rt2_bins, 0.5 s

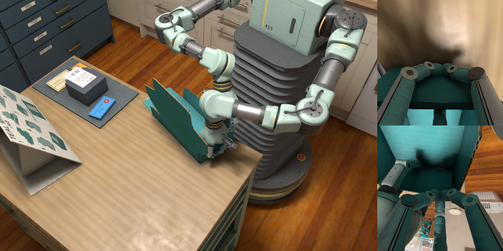R 477 91 87, 20 36 -91, -84 54 3, 0, tips 0 -8 147, 5 2 144, -7 4 144. L 544 97 21, 1 6 -100, 91 42 3, 7, tips 0 11 145, 6 1 142, -14 -9 147. Base. Camera 1103 551 1031, -44 -46 -77, -71 70 -1

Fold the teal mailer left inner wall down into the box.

0 128 128 127 128 128 128 255 128 128 128 124 127 127 128 128 128 128 128 128 128 128 128 255 128 127 127 127 128 127 129 128 127 128 128 128
